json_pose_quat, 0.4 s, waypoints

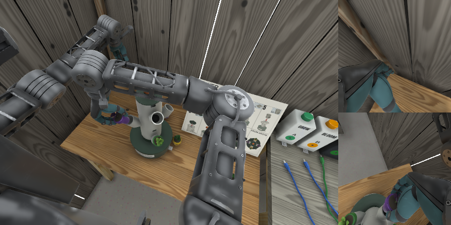R 373 30 308, 31 -46 -83, -28 79 -54, 40, tips 15 16 124, 24 71 125, 7 72 125, -11 43 56. L 757 154 258, -11 -33 -94, -73 -62 30, 96, tips 16 17 120, 21 -108 123, 4 -112 123, -12 -112 119. Base. Camera 82 -192 779, 60 8 -79, 20 -98 5
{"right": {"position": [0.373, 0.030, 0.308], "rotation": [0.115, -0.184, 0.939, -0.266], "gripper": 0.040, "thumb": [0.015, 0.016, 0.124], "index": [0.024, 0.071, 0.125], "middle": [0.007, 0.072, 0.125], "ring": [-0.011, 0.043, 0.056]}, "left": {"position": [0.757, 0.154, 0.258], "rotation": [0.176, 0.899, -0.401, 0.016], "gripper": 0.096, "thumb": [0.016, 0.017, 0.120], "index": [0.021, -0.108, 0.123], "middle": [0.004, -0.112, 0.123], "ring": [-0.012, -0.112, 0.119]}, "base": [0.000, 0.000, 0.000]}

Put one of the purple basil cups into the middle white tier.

{"right": {"position": [0.386, 0.033, 0.295], "rotation": [0.127, -0.173, 0.939, -0.269], "gripper": 0.026, "thumb": [0.017, 0.030, 0.122], "index": [0.023, 0.064, 0.124], "middle": [0.007, 0.064, 0.122]}, "left": {"position": [0.757, 0.153, 0.258], "rotation": [0.176, 0.899, -0.401, 0.017], "thumb": [0.016, 0.018, 0.120], "index": [0.022, -0.112, 0.121], "ring": [-0.012, -0.113, 0.119]}}
